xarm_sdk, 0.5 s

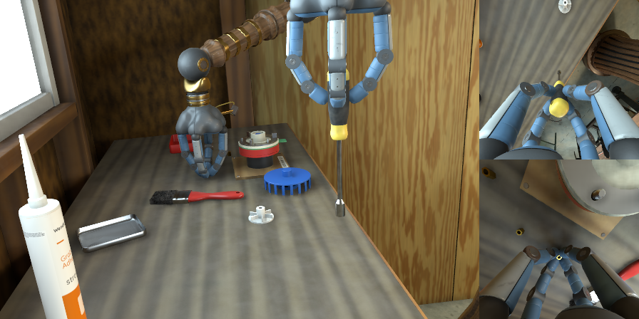R 778 -301 964, 0 1 -100, 35 94 1, 8, tips 0 -14 179, 13 0 180, 0 13 180, -13 0 180. L 617 250 1250, 0 0 -100, -38 -92 0, 26, tips 0 23 177, 22 0 178, 1 -23 178, -21 0 177. Base. Camera 863 868 1383, -14 -94 -32, -98 18 -9
right.set_servo_cartesian([777.7, -301.1, 964.3, 179.6, 0.0, 159.5])
right.set_gripper_position(34)
right.move_thumb(0.0, -13.9, 179.4)
right.move_index(13.3, -0.4, 179.8)
right.move_middle(0.1, 13.5, 180.0)
right.move_ring(-12.9, 0.1, 179.7)
left.set_servo_cartesian([616.6, 249.5, 1249.8, 180.0, -0.2, -22.6])
left.set_gripper_position(115)
left.move_thumb(0.0, 23.3, 177.3)
left.move_index(22.1, 0.0, 177.7)
left.move_middle(0.7, -22.7, 177.8)
left.move_ring(-21.4, -0.3, 177.4)
base.move(0.0, 0.0, 0.0)

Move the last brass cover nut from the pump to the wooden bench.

right.set_servo_cartesian([777.9, -301.4, 963.2, 179.6, 0.1, 159.5])
right.set_gripper_position(98)
right.move_thumb(0.0, -21.6, 178.9)
right.move_index(21.9, -0.4, 179.0)
right.move_middle(0.1, 22.3, 179.1)
right.move_ring(-21.6, 0.0, 179.0)
left.set_servo_cartesian([617.2, 249.6, 1249.7, 180.0, -0.2, -22.6])
left.set_gripper_position(50)
left.move_thumb(0.0, 7.4, 168.3)
left.move_index(6.0, -2.9, 169.5)
left.move_middle(2.3, 1.4, 163.7)
left.move_ring(-5.5, 0.0, 169.4)
base.move(0.0, 0.1, 0.0)
